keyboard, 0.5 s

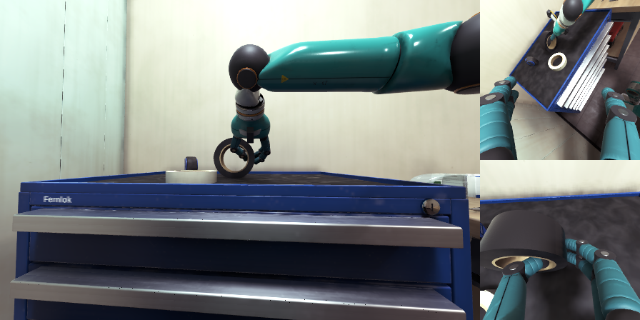R 31 -22 458, 6 60 80, 100 0 -8, 10, tips 0 -14 145, 12 13 146, -12 13 146. L -267 -224 127, 46 65 61, 44 43 -79, 126, tips 0 75 145, 12 -74 147, -12 -74 147. Camera 40, 0 -3 100, 100 0 0

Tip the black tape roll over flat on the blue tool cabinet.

R> r3 s4 k6 e6 j6 x10
